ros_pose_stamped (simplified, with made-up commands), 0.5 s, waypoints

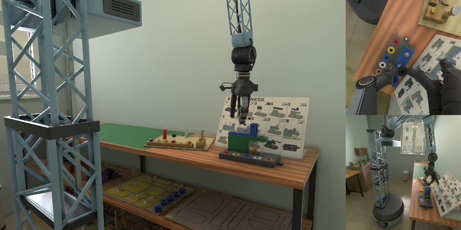R 632 -267 180, 3 3 -100, 83 55 4, 21, tips 0 -25 175, 30 99 175, 0 19 177, -30 102 174. Base. Camera -396 -732 332, 76 64 -12, 65 -76 -1
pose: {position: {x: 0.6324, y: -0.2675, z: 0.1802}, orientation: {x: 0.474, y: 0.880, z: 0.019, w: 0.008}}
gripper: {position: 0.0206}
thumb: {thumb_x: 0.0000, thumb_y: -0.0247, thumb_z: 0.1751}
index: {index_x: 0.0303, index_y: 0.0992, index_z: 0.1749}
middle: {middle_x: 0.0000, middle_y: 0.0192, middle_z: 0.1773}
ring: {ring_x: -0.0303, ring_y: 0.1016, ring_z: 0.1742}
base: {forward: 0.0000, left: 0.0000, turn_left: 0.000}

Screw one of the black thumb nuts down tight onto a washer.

pose: {position: {x: 0.6286, y: -0.2834, z: 0.1601}, orientation: {x: 0.448, y: 0.894, z: 0.018, w: 0.011}}
gripper: {position: 0.0065}
thumb: {thumb_x: 0.0000, thumb_y: -0.0142, thumb_z: 0.1715}
index: {index_x: 0.0303, index_y: 0.0990, index_z: 0.1751}
middle: {middle_x: 0.0000, middle_y: 0.0033, middle_z: 0.1714}
ring: {ring_x: -0.0303, ring_y: 0.1085, ring_z: 0.1694}
